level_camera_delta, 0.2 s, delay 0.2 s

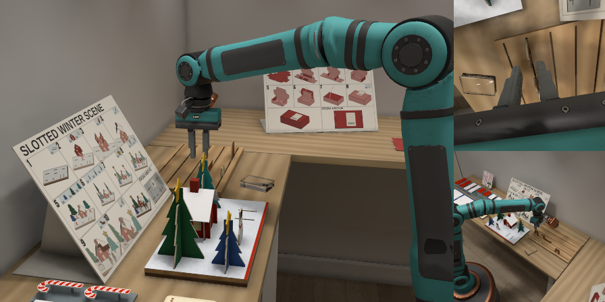R -73 441 1234, 0 100 -1, -98 0 20, 22. Base. Camera 548, 0 33 94, 100 0 0

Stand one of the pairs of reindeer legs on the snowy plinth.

R500505499501500500500 B500500500
